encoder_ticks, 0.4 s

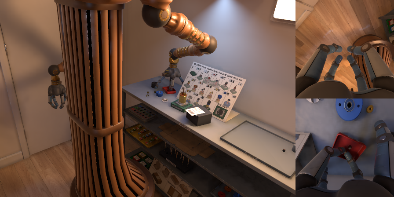R joints 7 67 -108 76 70 -69 27, 621 104 827, 0 -1 -100, 66 75 -1, 3, tips 0 -11 178, 120 0 176, 0 12 178, -117 0 177. L joints 44 43 127 102 -35 -76 20, -115 559 702, 0 0 -100, 99 17 0, 30, tips 0 25 179, 24 0 179, 0 -25 179, -25 0 179. Torso joints 484. Base. Camera -652 -1023 1589, 60 66 -45, 76 -65 5
2132,2810,824,2912,2849,1263,2354,3,0,-11,178,120,0,176,0,12,178,-117,0,177,2552,2543,3489,3210,1654,1187,2272,30,0,25,179,24,0,179,0,-25,179,-25,0,179,484,0,0,2048

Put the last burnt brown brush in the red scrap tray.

2130,2809,821,2908,2848,1269,2354,0,0,-10,178,119,0,176,0,10,177,-116,0,177,2552,2543,3489,3210,1654,1187,2272,30,0,25,179,25,0,179,0,-24,179,-24,0,179,484,0,0,2048
